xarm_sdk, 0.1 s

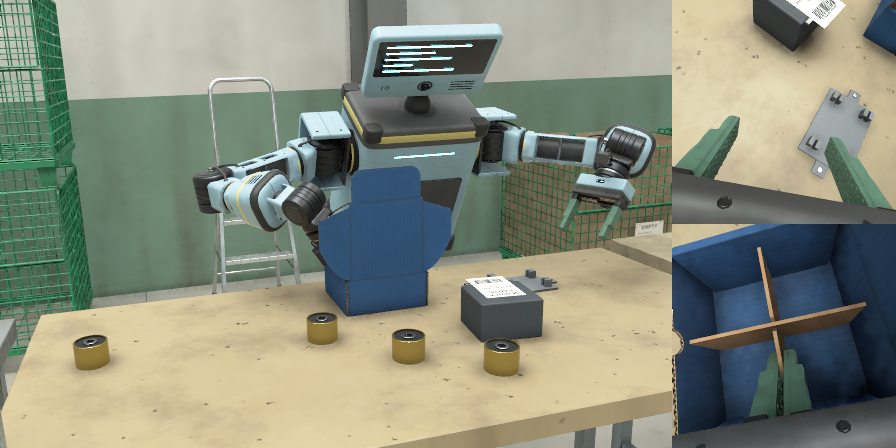R 476 -291 52, 0 54 -84, 100 -1 0, 2. L 603 174 143, 20 -59 -78, -94 -34 1, 83. Base. Camera 1757 -707 501, -93 27 -24, 28 96 -3
right.set_servo_cartesian([475.5, -290.9, 51.6, -179.7, -32.9, 89.2])
right.set_gripper_position(19)
left.set_servo_cartesian([603.4, 174.5, 143.2, 179.1, -38.7, -69.5])
left.set_gripper_position(640)
base.move(0.0, 0.0, 0.0)

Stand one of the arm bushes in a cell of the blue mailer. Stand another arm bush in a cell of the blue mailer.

right.set_servo_cartesian([475.5, -291.0, 42.2, -180.2, -32.8, 89.4])
right.set_gripper_position(143)
left.set_servo_cartesian([621.3, 167.5, 143.0, 179.8, -39.8, -69.6])
base.move(-0.1, -0.2, 0.0)
